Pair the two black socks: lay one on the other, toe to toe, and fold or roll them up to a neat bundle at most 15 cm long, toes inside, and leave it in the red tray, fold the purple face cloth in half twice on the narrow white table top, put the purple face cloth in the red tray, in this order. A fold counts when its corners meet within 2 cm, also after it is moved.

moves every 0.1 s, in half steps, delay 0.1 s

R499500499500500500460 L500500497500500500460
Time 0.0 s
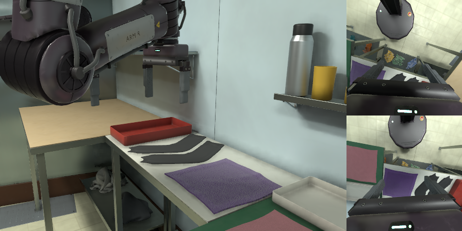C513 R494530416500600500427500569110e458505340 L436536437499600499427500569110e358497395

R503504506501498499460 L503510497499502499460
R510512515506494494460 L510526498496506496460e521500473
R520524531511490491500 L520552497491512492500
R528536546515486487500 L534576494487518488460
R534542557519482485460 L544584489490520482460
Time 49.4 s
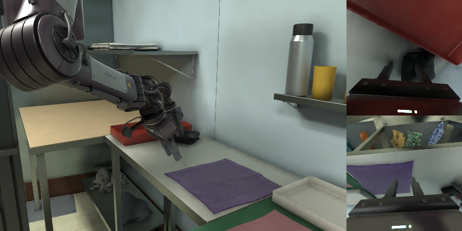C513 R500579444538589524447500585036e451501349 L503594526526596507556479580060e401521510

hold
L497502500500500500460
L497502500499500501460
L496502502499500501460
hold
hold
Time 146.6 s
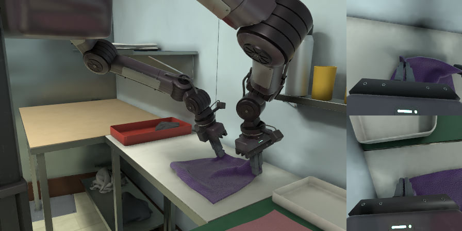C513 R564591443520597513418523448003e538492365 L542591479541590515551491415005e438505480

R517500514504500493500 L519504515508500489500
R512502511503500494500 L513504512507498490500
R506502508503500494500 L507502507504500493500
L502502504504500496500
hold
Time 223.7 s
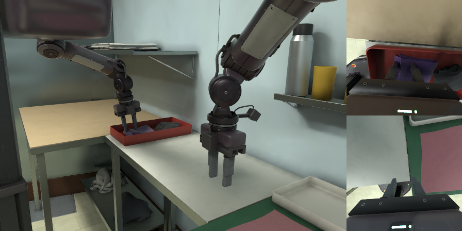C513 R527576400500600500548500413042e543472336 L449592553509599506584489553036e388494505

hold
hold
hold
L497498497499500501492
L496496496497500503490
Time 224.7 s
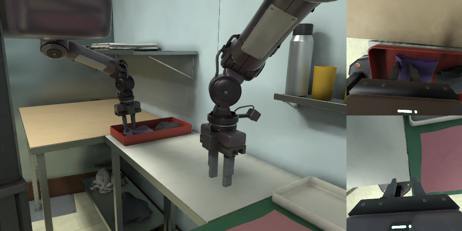C513 R527576400499600500548500413042e543472336 L448591552506600504585493553026e390494506

L497498497503500494490
L499498499501500496490
L499498499501500499492
L501498499500500500492
L499500499500500500495
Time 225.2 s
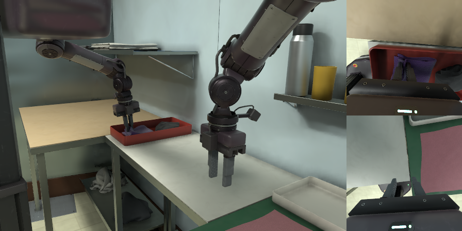C513 R527576400500600500548500413042e543472336 L448591552509599506584489553008e387494505

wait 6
L499500499
hold
hold
L497500497500500500509
hold
L497496497503500497500
L497492497504500496500
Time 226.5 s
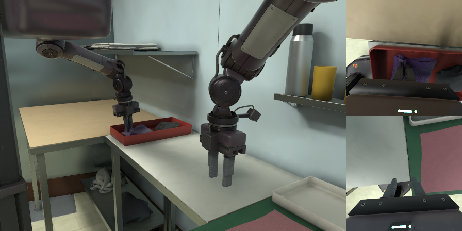C513 R527576400500600500548500413042e543472336 L448592552509599505584490552007e387494505

L496492496504500493500
L497490497505500491500
L497492497504500493500
L499494499503500494500
hold
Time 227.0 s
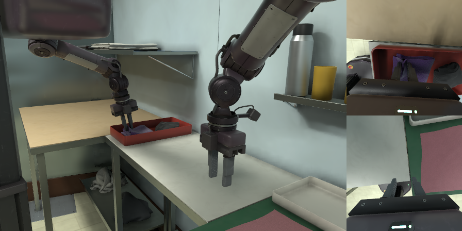C513 R527576400500600500548500413042e543472336 L447590552515598509584482552016e380493504

hold
L499498499500500500492
L499498499500500500492
L499498499500500500492
hold
hold
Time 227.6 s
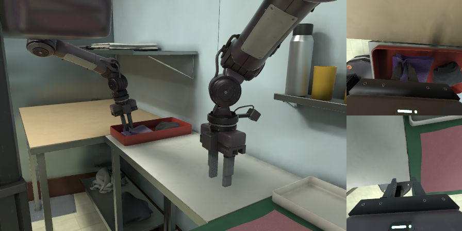C513 R527576400500600500548500413042e543472336 L447590552516598510584481552009e379493504

hold
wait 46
Le501510493
Le502522483
Le504532476
Le508544466
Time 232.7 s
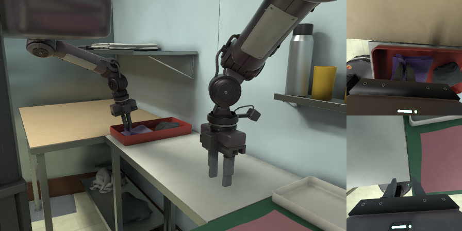C513 R527576400500600500548500413042e543472336 L447590552516598510583481552008e379493503

Le510556455
L496500496500498500500e511538466
Le512528473
L497500497e511524480
Le508510491
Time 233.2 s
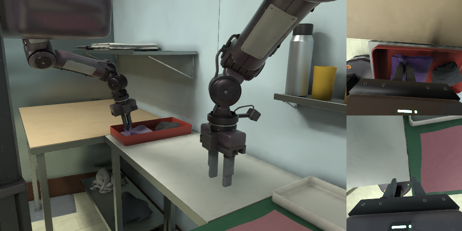C513 R527576400500600500548500412042e543472336 L447590551516598510583481552008e381503495

hold
hold
hold
hold
L500502500497500506500
L500506500493500513509
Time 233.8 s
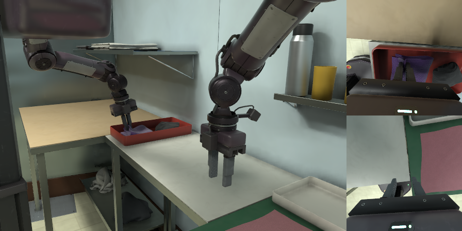C513 R527576400500600500548500413042e543472336 L447590551516598510583481552008e381504494

L497508497489500517500
L494506494488500519519
L491502492489500520500
L489500492489500520510
L489498492490500516500
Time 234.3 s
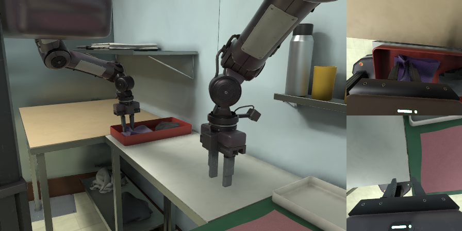C513 R527576400499600500548500413042e543472336 L446592551500600500585499553027e394503499

L490496493492500511500
L493498493495500509500
hold
hold
hold
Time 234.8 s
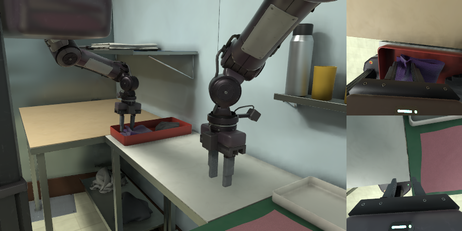C513 R527576400500600500548500413042e543472336 L445591550490599494584511553036e401501501

L497498500503500494500
L499494499508500489508
L499486499511500483500
L499482499512500479514
L499478499515500476500
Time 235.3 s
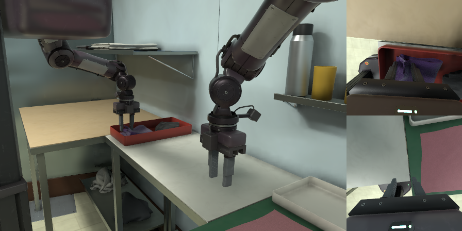C513 R527577400499600500548500413042e543472336 L445590550498600499585502553037e393503499

L500476497514500477500
L500480497511500483500
L500486500510500487500
L500492500504500493500
hold
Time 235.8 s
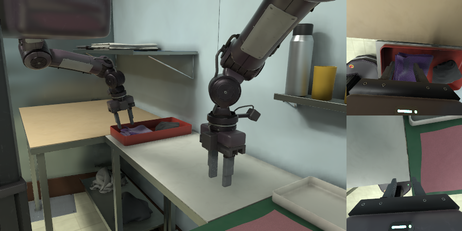C513 R527576400500600500548500412042e543472336 L445585550517598511583480552050e377503493

hold
hold
L501504496499500504492
L504510496495500509486
L504514498490500513500
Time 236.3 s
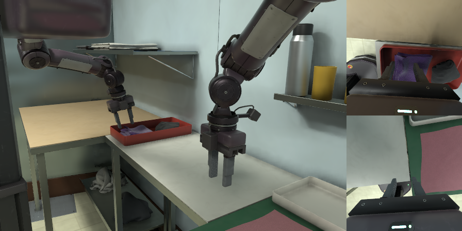C513 R527576400500600500548500413042e543472336 L445585550516598510583481552050e377503493

L503514500492500514489
L501512499493500513500
L500508500495500509500
L499504499
hold
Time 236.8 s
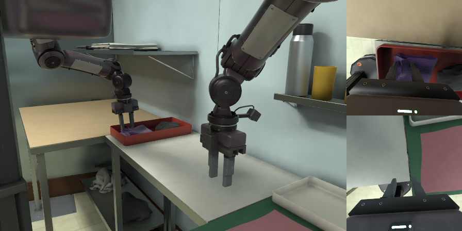C513 R527576400499600500548500413042e543472336 L446589550505600503585494553034e388503497

hold
hold
hold
hold
L501498499
L501496499
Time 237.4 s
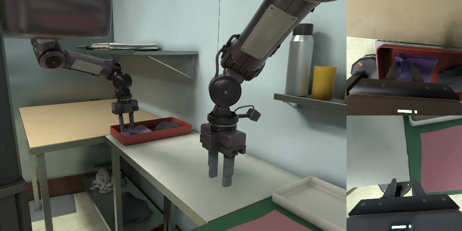C513 R527576400499600500548500413042e543472336 L446589550505600503585494553034e388503497

hold
hold
hold
L497496497500500500494
L497492497500500500486
L499492499
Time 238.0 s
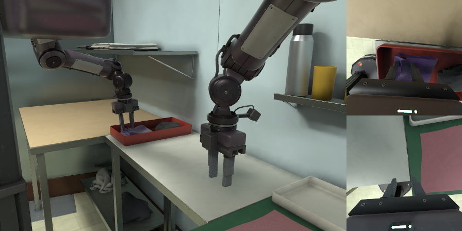C513 R527576400500600500548500413042e543472336 L446589550505600503585494553034e388503497

L499494499
hold
hold
L500498497500500500492
hold
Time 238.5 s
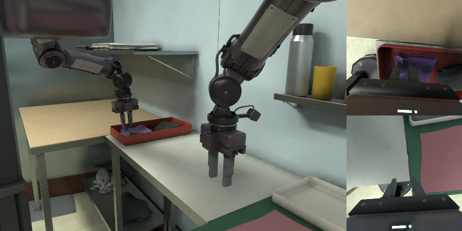C513 R527576400500600500548500413042e543472336 L446588550505600503585494553014e388503497

hold
L499498499500500500494
L499500499500500500494
hold
hold
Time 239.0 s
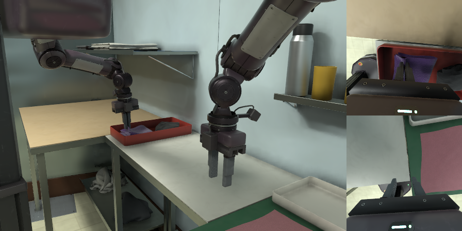C513 R527576400500600500548500413042e543472336 L446588550505600503585495553004e388503498

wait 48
L497498497501500499500
L496496496503500497500
L494496497504500493500
L491496497505500491500
L491496495507500490500
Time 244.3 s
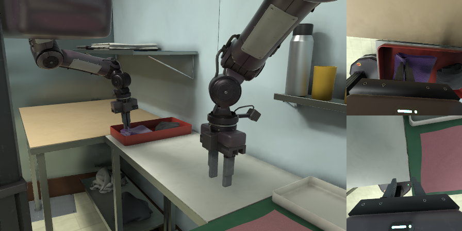C513 R527576400499600500548500413042e543472336 L445588550507600504584491553004e385503496

L491496495507500490500
L491496497505500491500
L494498497505500491500
L496498496
L496496496503500497500
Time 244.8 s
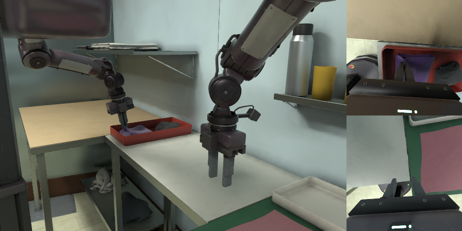C513 R527576400500600500548500413042e543472336 L443587549516598510583481552004e376503493

hold
hold
hold
hold
L500494500501500496500
L500488500505500491500
